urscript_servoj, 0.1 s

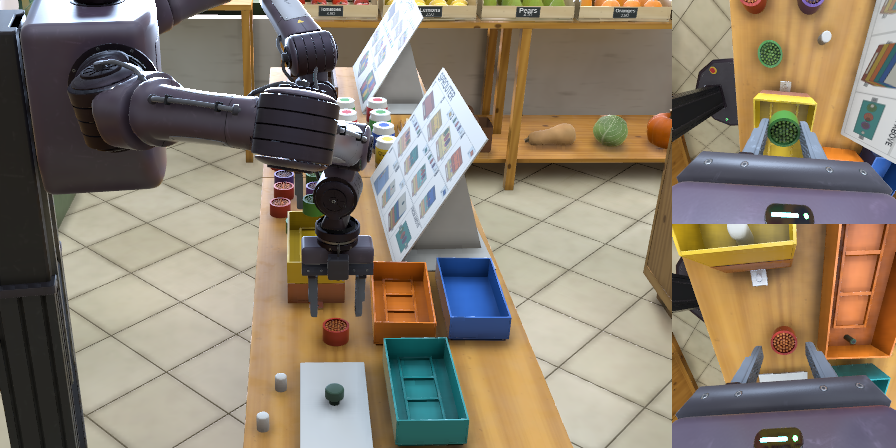R joints 102 47 -122 119 -65 -4 77, 391 -194 62, 0 0 -100, 99 -15 0, 60. L joints 104 29 -112 114 -71 5 -105, 404 89 116, 0 0 -100, 99 -16 0, 42. Torso joints 771. Base. Camera 137 -1403 840, 18 87 -45, 98 -20 2
servoj([1.7838, 0.8231, -2.1368, 2.0755, -1.1389, -0.0702, 1.3464]) # right
rq_move(115) # right
servoj([1.8215, 0.5090, -1.9596, 1.9981, -1.2368, 0.0845, -1.8358]) # left
rq_move(157) # left
set_torso([0.771])
set_base([0.000, 0.000, 0.0000])

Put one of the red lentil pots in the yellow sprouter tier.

servoj([1.7704, 0.8188, -2.1402, 2.0661, -1.1296, -0.0794, 1.3406]) # right
servoj([1.8129, 0.5065, -1.9648, 1.9927, -1.2311, 0.0759, -1.8392]) # left
rq_move(180) # left
set_base([0.000, 0.000, -0.0002])
